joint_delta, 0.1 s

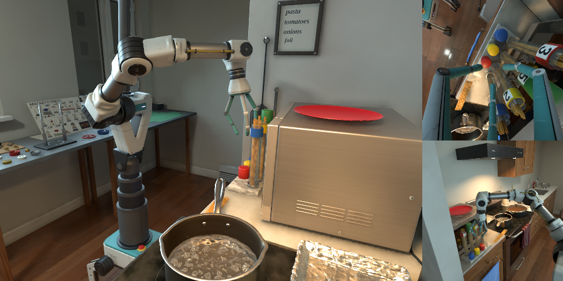R joints 135 19 -118 73 -60 83 -134, 635 -31 1121, 21 -2 -98, 98 -1 21, 55, tips 0 -34 199, 29 17 199, -29 17 199. Torso joints 278. Base. Camera 949 -994 1384, -41 86 -29, 90 43 2

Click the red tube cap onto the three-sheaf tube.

R456535476562461431522501t500500501i500500500m500500500 B500500500
